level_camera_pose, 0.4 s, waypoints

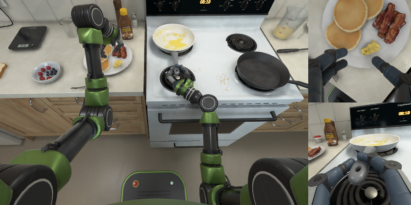R 105 536 512, -21 2 98, 98 0 21, 10, tips 0 -15 144, 12 4 145, -12 20 146. L -211 489 574, -26 93 24, 85 10 52, 43, tips 0 30 145, 12 -29 147, -12 -29 147. Camera 609, 0 86 51, 100 0 0
R526634378479502598598500521010t500500500i500500500m500500500 L447622393474593524585510552043t500500500i500500500m500500500

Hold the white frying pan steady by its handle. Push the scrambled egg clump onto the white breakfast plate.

R526634378479502598598500521014t500498500i500503500m500502500 Li500499500m500499500
